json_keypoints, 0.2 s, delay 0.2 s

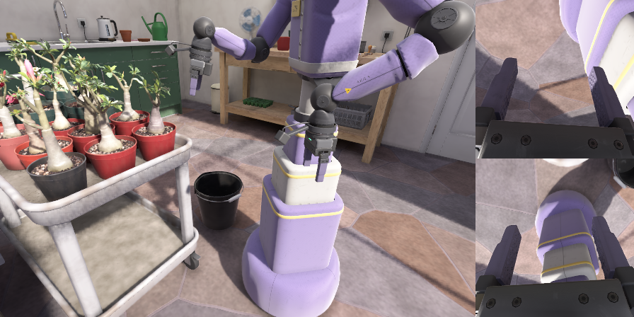R 385 -71 884, 20 -5 -98, -21 -98 0, 68. L 101 256 749, 0 0 -100, 0 -100 0, 68. Camera 381 780 1061, -14 -88 -45, -99 15 2
{"right": {"points": [361.2, -65.5, 1001.0, 394.6, -27.9, 883.4, 376.1, -114.0, 883.6]}, "left": {"points": [101.4, 256.5, 868.8, 101.1, 212.4, 748.8, 101.1, 300.4, 748.7]}}

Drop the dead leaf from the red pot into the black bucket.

{"right": {"points": [361.4, -65.3, 1000.3, 394.4, -27.8, 882.7, 376.0, -113.9, 883.0]}, "left": {"points": [101.7, 256.4, 844.9, 101.4, 212.3, 724.9, 101.4, 300.3, 724.8]}}
